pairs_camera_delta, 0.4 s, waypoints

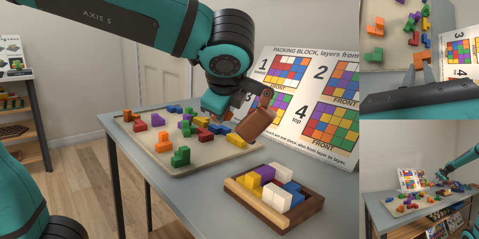R 103 -15 578, 12 47 87, 56 -76 33, 20. Camera 321, 0 -94 -35

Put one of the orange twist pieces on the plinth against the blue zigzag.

position x=+36 y=+19 z=-60 rotation rx=+8.2 ry=+27.8 rz=+25.3 grip=-20
